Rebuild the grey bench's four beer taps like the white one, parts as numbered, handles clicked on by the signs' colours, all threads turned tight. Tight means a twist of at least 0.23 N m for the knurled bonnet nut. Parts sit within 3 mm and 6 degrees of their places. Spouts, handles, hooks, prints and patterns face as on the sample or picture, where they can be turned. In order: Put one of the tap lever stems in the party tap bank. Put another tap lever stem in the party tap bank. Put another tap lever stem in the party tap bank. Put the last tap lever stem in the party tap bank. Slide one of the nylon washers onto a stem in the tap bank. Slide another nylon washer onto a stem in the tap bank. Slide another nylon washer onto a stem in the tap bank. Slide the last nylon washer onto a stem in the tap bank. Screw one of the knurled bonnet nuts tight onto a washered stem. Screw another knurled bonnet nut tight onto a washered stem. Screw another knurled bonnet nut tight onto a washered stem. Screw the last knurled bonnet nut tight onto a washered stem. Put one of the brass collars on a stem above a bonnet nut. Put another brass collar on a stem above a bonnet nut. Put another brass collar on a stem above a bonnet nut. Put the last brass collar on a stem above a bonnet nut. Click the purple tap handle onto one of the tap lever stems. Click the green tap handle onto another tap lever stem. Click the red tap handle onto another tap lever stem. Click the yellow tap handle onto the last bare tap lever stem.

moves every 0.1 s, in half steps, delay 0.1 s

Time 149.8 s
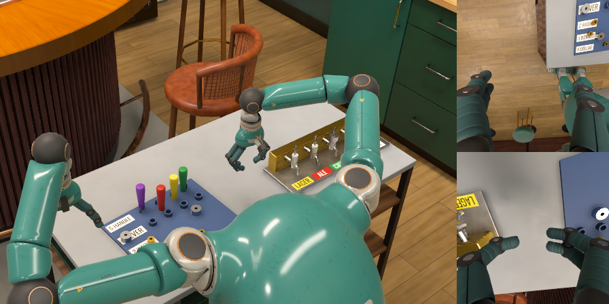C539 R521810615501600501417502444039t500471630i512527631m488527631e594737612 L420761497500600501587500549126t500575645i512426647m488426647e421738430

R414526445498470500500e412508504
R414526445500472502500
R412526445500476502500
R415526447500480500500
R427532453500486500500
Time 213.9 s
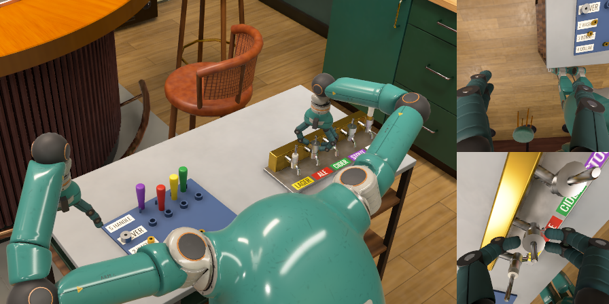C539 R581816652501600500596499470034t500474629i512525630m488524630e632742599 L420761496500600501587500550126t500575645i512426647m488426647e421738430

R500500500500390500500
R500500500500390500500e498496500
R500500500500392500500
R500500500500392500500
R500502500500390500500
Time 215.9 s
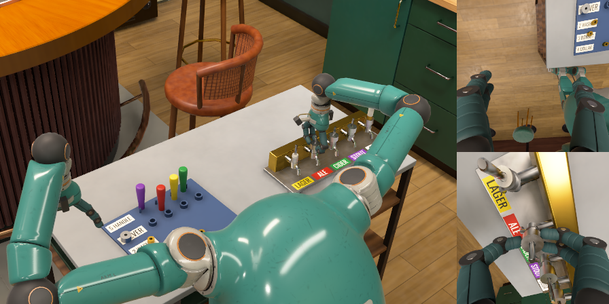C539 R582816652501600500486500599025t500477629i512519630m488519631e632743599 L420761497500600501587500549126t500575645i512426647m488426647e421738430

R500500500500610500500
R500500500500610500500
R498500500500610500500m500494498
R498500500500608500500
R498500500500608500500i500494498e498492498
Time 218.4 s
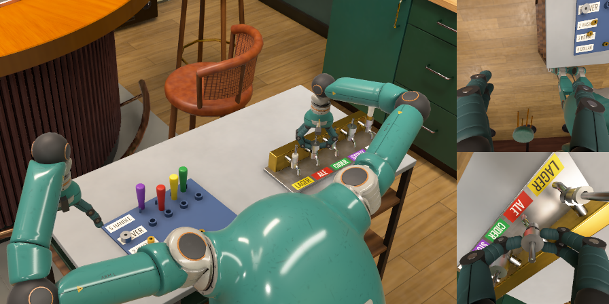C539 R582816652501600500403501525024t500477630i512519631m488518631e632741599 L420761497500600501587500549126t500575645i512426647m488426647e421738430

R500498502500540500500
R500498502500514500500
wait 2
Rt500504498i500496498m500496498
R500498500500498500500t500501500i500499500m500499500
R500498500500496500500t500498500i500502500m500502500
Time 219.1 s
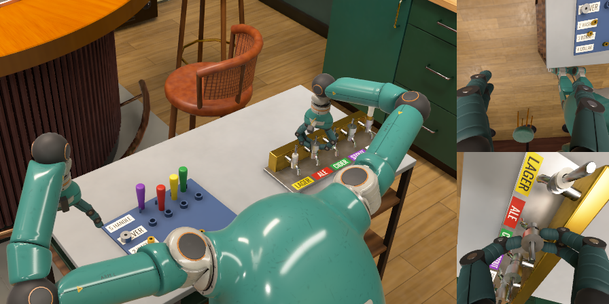C539 R582816652501600500409501542024t500477630i512518631m488518631e632741599 L420761497500600501587500549126t500575645i512426647m488426647e421738430

R500500502500494500500t500497500i500503500m500503500
R500502500500482500500t500496500i500505500m500504500
R500502500500464500500t500496500i500505500m500506500e496492500
R500502500500434500500t500499500
R500500500500406500500t500501499m500503499
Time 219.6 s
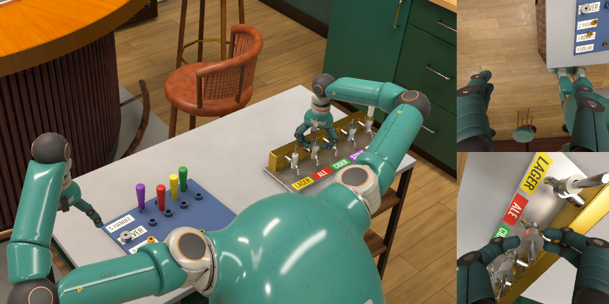C539 R582816652500600500402500522034t500472630i512524631m488523631e631740599 L420761497500600501587500549126t500575645i512426647m488426647e421738430

R502502498500394498500
R500500500500392500500
R500500500500390500500
R500500500500390500500
R500500500500392500500
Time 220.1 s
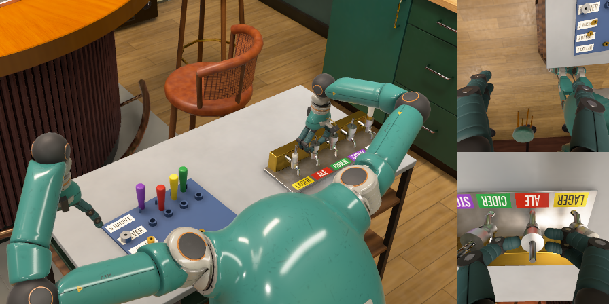C539 R582816652500600500436500423035t500474629i512525631m488525630e632741599 L420761497500600501587500549126t500575645i512426647m488426647e421738430

R500500500500392500500e496498502
R500500500500390500500
R498498500500390500500
R500500500500392500500
R500500500500392500500
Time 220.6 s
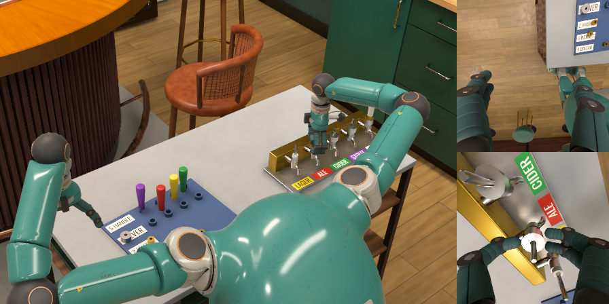C539 R581816652501600500524499403035t500474629i512525631m488525630e632742599 L420761497500600501587499549126t500575645i512426647m488426647e421738430

R502500500500390500500
R500500500500390500500e500496498
R500500500502392500500
R500500500500392500500
R500500500500390500500
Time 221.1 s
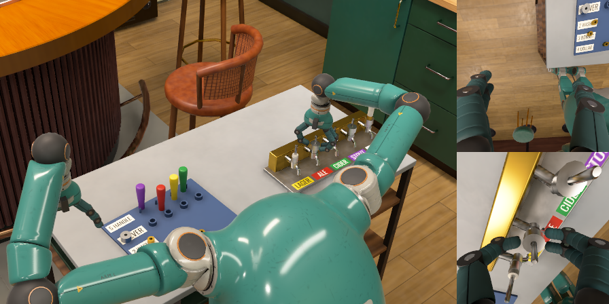C539 R581816652501600500595499470035t500474629i512525631m488525630e632742599 L420761497500600501587500549126t500575645i512426647m488426647e421738430

R500500500500390500500
R500500500500392500500
R500500500500390500500e500496498
R500500500500390500500
R500500500500392500500
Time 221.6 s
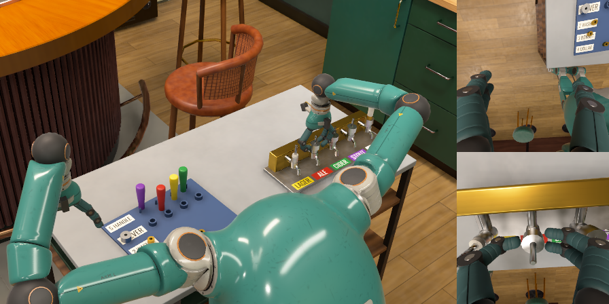C539 R582816652501600500575499567035t500474629i512525631m488525630e632742599 L420761497500600501587500549126t500575645i512426647m488426647e421738430

R500500500500392500500
R500500500500390500500t500505500i500495499m500496500
R500500500500390500500t500506500m500495500
R500500500500394500500i500495500
R500500502500410500500t500499500i500495500m500495500e498496500
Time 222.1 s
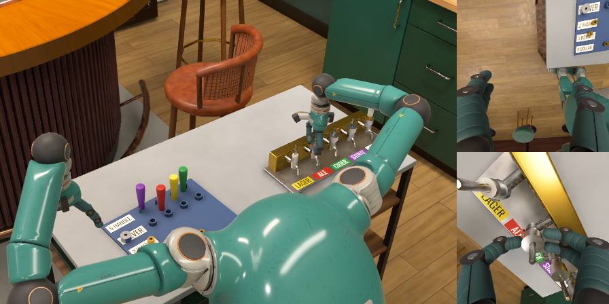C539 R581816651501600500472500596027t500477630i512521630m488521630e633744599 L420761496500600501587499549126t500575645i512426647m488426647e421738430

R500500502500430500500i500495500m500495500
R500500502500462500500t500499499i500500499m500501500
Rt500503498i500500499m500500499
R500500500500498500500t500506498i500499499m500499499
R500500500500502500500t500506498i500497499m500497499
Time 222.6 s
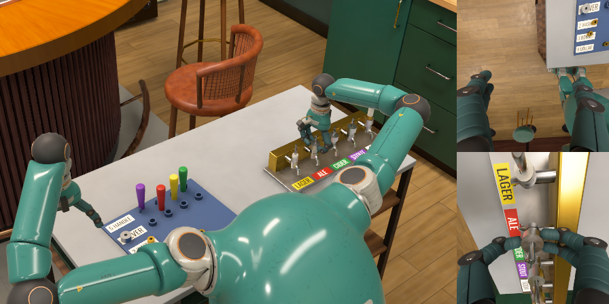C539 R582816652501600500443500582026t500476629i512519630m488520630e632743599 L420761497500600501587500549126t500575645i512426647m488426647e421738430

R500500500500514500500m500497499
R500500502500534500500t500506498i500496499m500496499
R500500502500566500500
R500500500500594500500
R500500500500608500500i500496499
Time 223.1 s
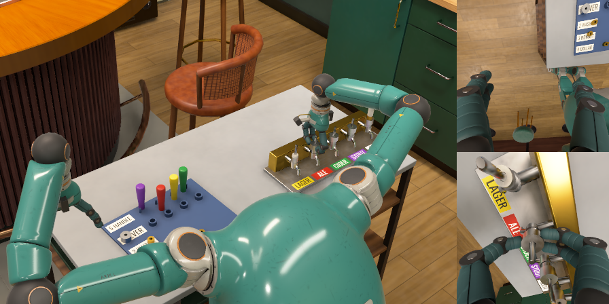C539 R582816652501600500476500597025t500477629i512519630m488519630e632743599 L420761496500600501587499549126t500575645i512426647m488426647e421738430

R500500500500610500500
R500500500500610500500e498492498
R500500500500610500500
R500500500500610500500
R500500500500610500500
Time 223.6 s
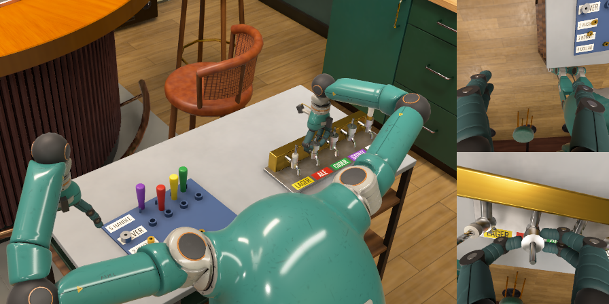C539 R582816652501600500571499570025t500477629i512519631m488519631e632742599 L420761496500600501587500550126t500575645i512426647m488426647e421738430

R500500500500610500500
R500500500500610502500
R498500500500610502500e498496500
R498500500500608500500
R498500500500608500500
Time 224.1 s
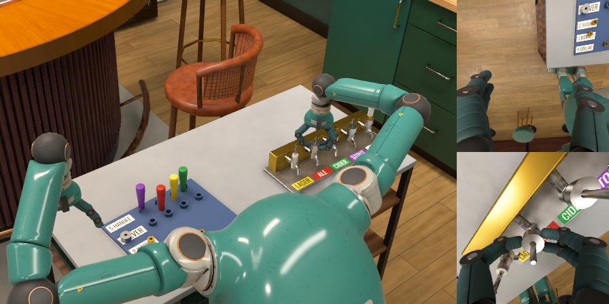C539 R582816652501600500597499475025t500477629i512519631m488519631e632742599 L420761497500600501587500549126t500575645i512426647m488426647e421738430

R498500500500610500500
R498500500500610502500e500494498
R498500500500610502500
R498500500500610500500
R498500500500610500500
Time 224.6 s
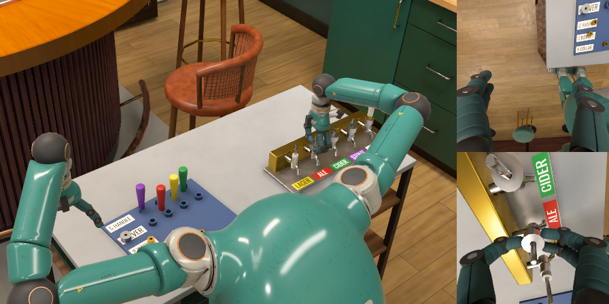C539 R582816652501600500528500404025t500478630i512519631m488519631e632742599 L420761497500600501587500549126t500575645i512426647m488426647e421738430

R498498500500610500500
R498498500500610500500e496492500
R498500500500610500500t500505498i500495498m500495498
R498500500500610500500
R498498500500610500500
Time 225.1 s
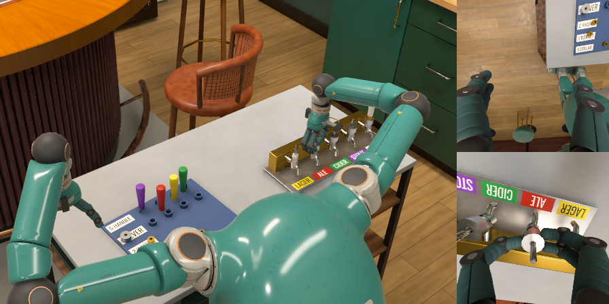C539 R582816652501600500432500427025t500477630i512519631m488519631e631741599 L420761497500600501587500549126t500575645i512426647m488426647e421738430

R498498502502610500500
R498498502502610500500
R498498502500606500500
R498500502500592500500e498492498
R500500502500572500500
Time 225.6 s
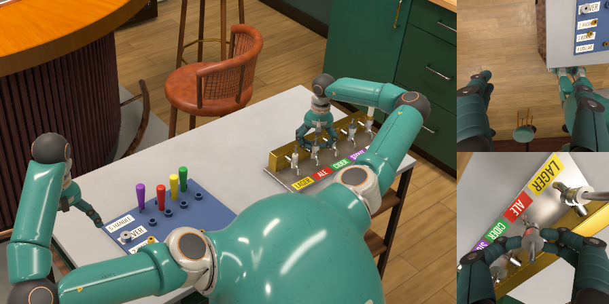C539 R582816652501600500403501526025t500477630i512519631m488519630e631740599 L420761497500600501587500549126t500575645i512426647m488426647e421738430

R500498500500540500500
hold
hold
Rt500504498i500497498m500497498
R500498502500498500500t500501499i500499499m500499499
Rt500499500i500501500m500501500
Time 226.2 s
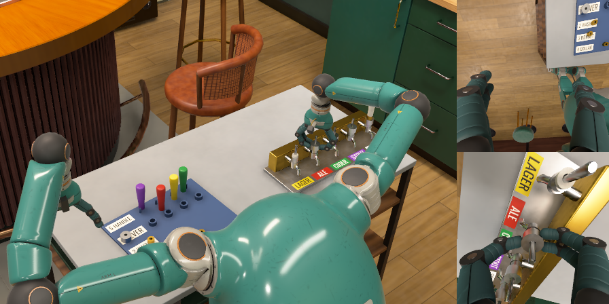C539 R582816652501600500409501542025t500477630i512519631m488519630e631740599 L420761497500600501587500550126t500575645i512426647m488426647e421738430

R500500500500494500500t500498500i500502500m500502500
R500502500500482500500t500497500i500504500m500504500
R500502500500466500500t500496500i500504500m500505500
R500502500500434500500t500497500i500504500
R500500500500406500500t500500499i500503500m500503500
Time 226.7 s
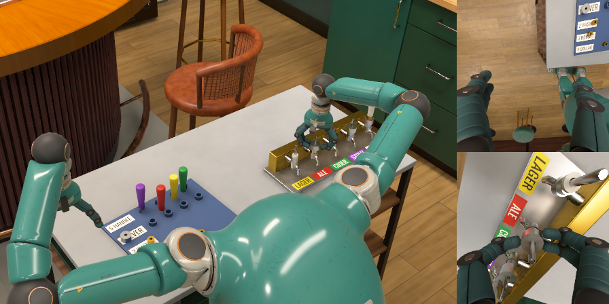C539 R582816652500600500404500528032t500473630i512522631m488522630e631740599 L420761497500600501587500549126t500575645i512426647m488426647e421738430

R500500500500394498500
R500500500500392500500
R500502500500390500500t500501500e498496500
R500500500500390500500
R500498500500390500500
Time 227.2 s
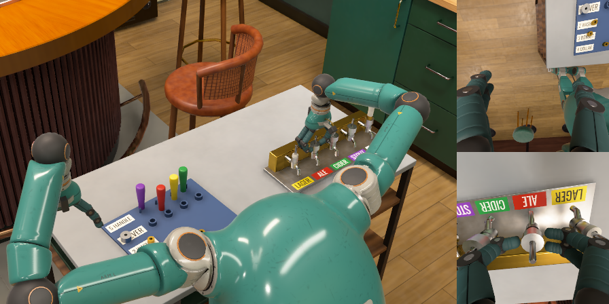C539 R582816652501600500429500430035t500473629i512525631m488525631e631741599 L420761497500600501587499549126t500575645i512426647m488426647e421738430

R500502500500392500500
R500500500500392500500
R500500500500390500500
R500500500500390500500
R500500500500392500500e500496498
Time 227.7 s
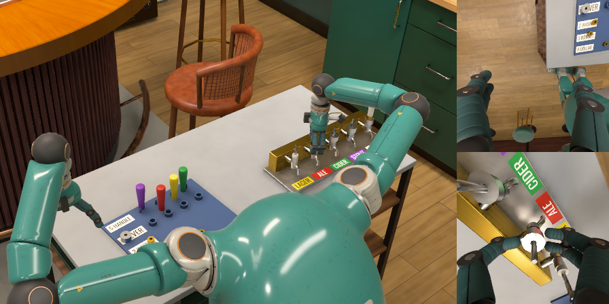C539 R582816652501600500524500403035t500474629i512525631m488525631e632742599 L420761497500600501587500549126t500575645i512426647m488426647e421738430

R500500500500392500500
R500500500500390500500
R500500500500390500500
R500500500500392500500
R500500500500392500500
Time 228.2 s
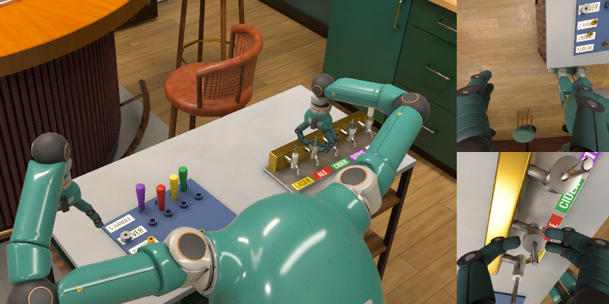C539 R582816652501600500595499470035t500474629i512525631m488525631e632743599 L420761497500600501587500549126t500575645i512426647m488426647e421738430

R500500500500390500500e500496498
R500500500500390500500
R500498500500390500500
R502500500500392500500
R500500500500392500500
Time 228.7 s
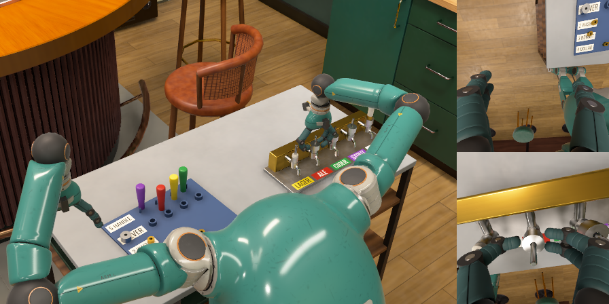C539 R581816652501600500575499566035t500474629i512525631m488525631e632743599 L420761497500600501587500549126t500575645i512426647m488426647e421738430

R500502500500390500500
R500500500500390500500t500504500i500496500m500496500e500500500
R500500500500392500500t500505500i500495500m500495500
R500500500500394500500i500495500m500495500
R500502500500410500500t500499500i500495500m500495500
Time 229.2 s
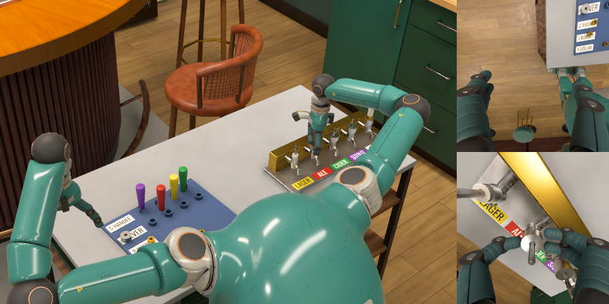C539 R581816652501600500492500600030t500476630i512522631m488522631e632743599 L420761497500600501587499549126t500575645i512426647m488426647e421738430

R500500502500430500500i500495500m500495500
R500500502500460500500i500495500m500499500
Rt500502499i500499499
Rt500505498i500499498m500499499
R500500498500502500500t500506498i500498498m500497499
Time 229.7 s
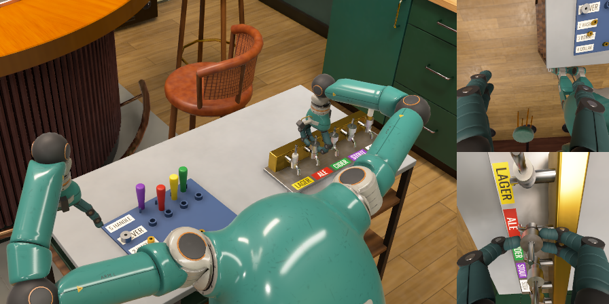C539 R581816652501600500443500582027t500474630i512518631m488519631e633744599 L420761497500600501587500549126t500575645i512426647m488426647e421738430

R500500500500516500500t500504499i500498499m500498499
R500498500500534500500e496492500
R500498500500566500500i500497499
R500500500500594500500t500505499i500496499m500496499
R500500500500606500500
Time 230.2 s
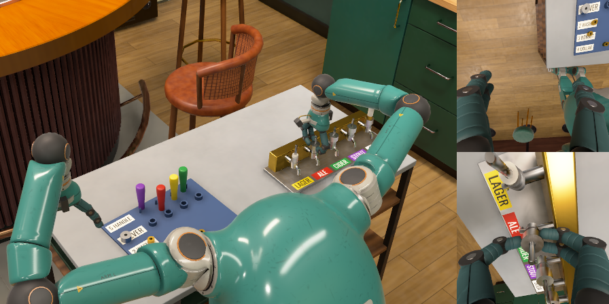C539 R581816652501600500467500595025t500476630i512518631m488519631e632743599 L420761497500600501587500549126t500575645i512426647m488426647e421738430

R500500500500610500500t500505498m500495498
R500500500500610500500i500496499
R500500500500610500500e498496500
R500500500500610500500
R500500500500610502500
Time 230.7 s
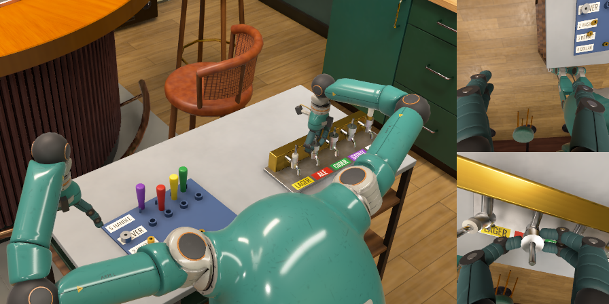C539 R582816652501600500571499570024t500477630i512518631m488519631e632743599 L420761497500600501587499549126t500575645i512426647m488426647e421738430

R498500500500610502500m500494498
R498500498500610500500t500505498i500495498e494494502
R498500498500610500500
R498500500500608500500
R498500500500608500500
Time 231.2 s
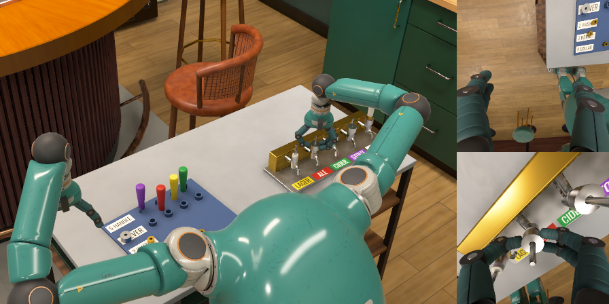C539 R582816652501600500597499475024t500477630i512518631m488519631e632742599 L420761497500600501587500549126t500575645i512426647m488426647e421738430

R498500500500610502500
R496500500500610502500
R496500500500610500500e496494500
R496500500500608500500
R496500502500608500500
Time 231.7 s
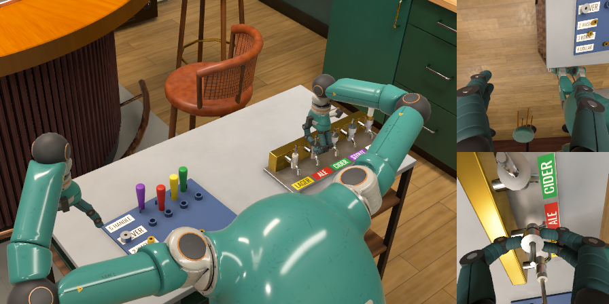C539 R582816651501600500528500404024t500477630i512518631m488519631e632742599 L420761496500600501587500549126t500575645i512426647m488426647e421738430

R496500502500610500500
R496500502502610500500
R498500502502610500500e498490498
R498500502500610502500
R498500504500610500500
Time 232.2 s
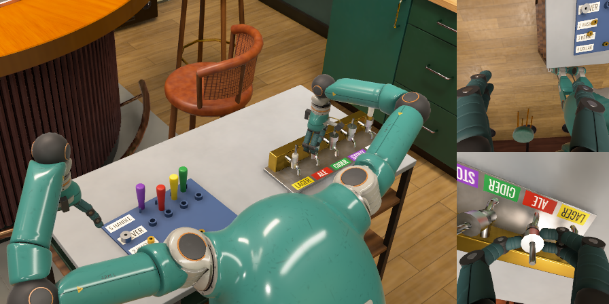C539 R582816651501600500440501420024t500477630i512518631m488519631e632741599 L420761496500600501587500549126t500575645i512426647m488426647e421738430

R498498504500610500500
R498498504500610500500
R498500502500606500500
R500498502500592500500
R500498502500570500500
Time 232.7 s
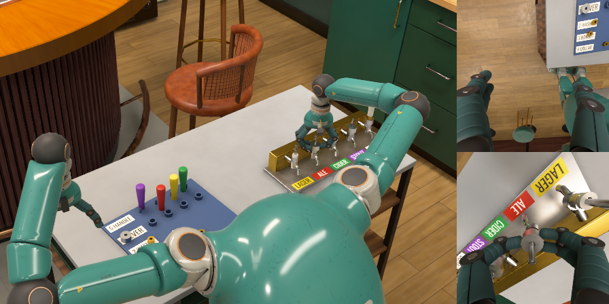C539 R581816651500600500401500510024t500477630i512517631m488518631e631741599 L420761496500600501587500549126t500575645i512426647m488426647e421738430

R500498502500540498500
hold
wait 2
Rt500503499i500498499m500497499
Rt500500499i500499500m500499500
R500500502502498500500t500498500i500502500m500502500
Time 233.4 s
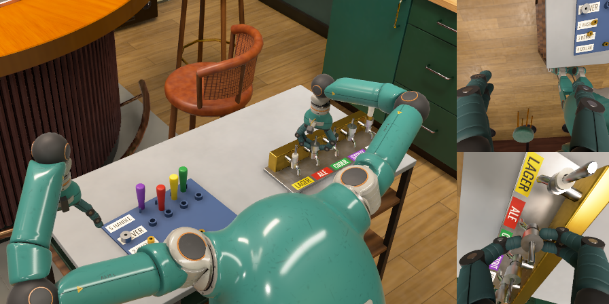C539 R581816651501600500409501542024t500477630i512517631m488518631e631741599 L420761497500600501587500549126t500575645i512426647m488426647e421738430

R500500502500494500500t500497500i500503500m500503500
R502500500500482500500t500496500i500505500m500505500
R500502498500466500500t500496500i500507500m500506500
R500502498500440500500t500499500i500505500e498496500
R500500500500418500500t500501499
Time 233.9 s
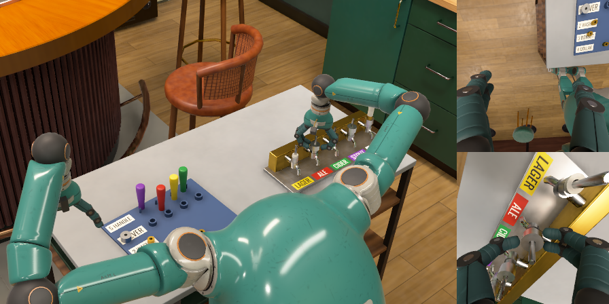C539 R582817652501600500403501523035t500472630i512523631m488524631e632741599 L420761497500600501587500549126t500575645i512426647m488426647e421738430

R500500500500408500500m500501499
R500500500500404500500i500500499
R500500500500404500500t500501500
R500500500500404500500
R500500500500404500500e498496500
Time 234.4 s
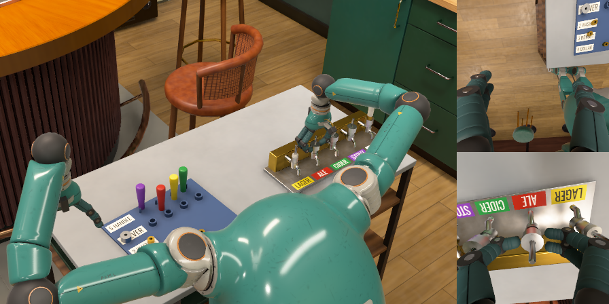C539 R581816652500600500420501440035t500473629i512525630m488525630e632741599 L420761497500600501587500549126t500575645i512426647m488426647e421738430

R500500500500406500500
R500500500500406500500
R500502500500404498500t500504500i500496500m500496500
R500500500500404500500t500505500i500495500m500495500
R500500500500408500500
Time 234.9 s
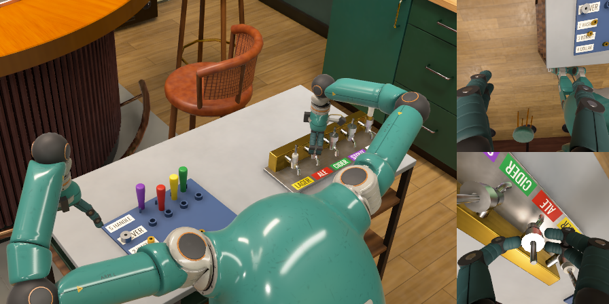C539 R581817652501600500497500400031t500475629i512523630m488524630e632741599 L420761497500600501587500549126t500575645i512426647m488426647e421738430

R500500500500422500500t500503500i500495500m500495500
R500500498500438500500t500497500i500500501m500495500
R500500500500466500500t500500499i500499499m500499499
Rt500502498i500498498m500499499
Rt500504498i500497498m500499498
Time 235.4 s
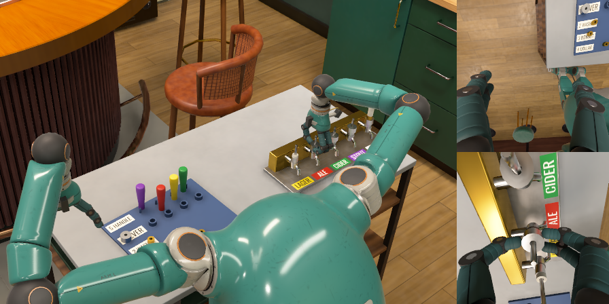C539 R582817652501600500550499413026t500477629i512520630m488519630e632742599 L420761497500600501587500549126t500575645i512426647m488426647e421738430

Rt500502499i500498499m500499499
R500498500500514500500t500503499i500496499m500497499
R500498500500534500500
R500498500500566500500e498490498
R498498500500594500500t500503499
R498500500500608500500i500497499
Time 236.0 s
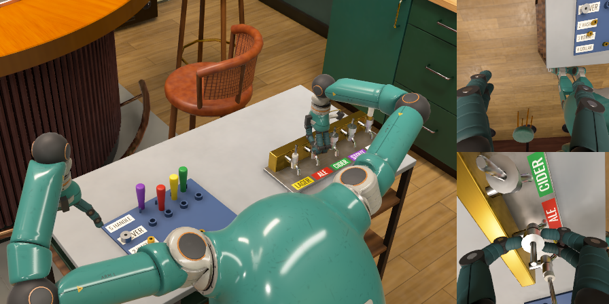C539 R582817652501600500525500403025t500478629i512519630m488519630e632742599 L420761497500600501587500549126t500575645i512426647m488426647e421738430

R498500500500610500500t500504499m500496499
R500500500500610500500t500503499m500497499
R500500500500606500500
R500500500500592500500
R500500500500570500500
